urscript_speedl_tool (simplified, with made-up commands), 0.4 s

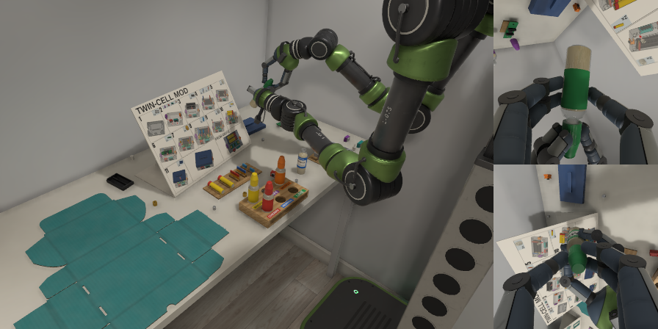R 90 459 1169, -46 87 20, 69 49 -54, 15, tips 0 -16 145, 12 15 146, -12 16 146. L 65 505 1175, -12 27 96, -88 -47 2, 24, tips 0 21 145, 12 -21 146, -12 -20 146. Base. Camera 1545, 2 57 82, 100 -3 0

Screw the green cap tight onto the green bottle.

right: speedl(in_tool([0.004, 0.001, 0.001, -0.01, 0.00, 1.95]), a=5)
right: rq_move(255)
right: set_thumb([0.000, 0.022, -0.011])
right: set_index([0.000, -0.020, -0.009])
right: set_middle([0.000, -0.019, -0.009])
left: speedl(in_tool([-0.001, -0.002, 0.001, -0.93, 0.00, -0.51]), a=5)
left: rq_move(236)
left: set_thumb([0.000, 0.000, 0.000])
left: set_index([0.000, 0.000, 0.000])
left: set_middle([0.000, 0.000, 0.000])
set_base([0.000, 0.000, 0.000])
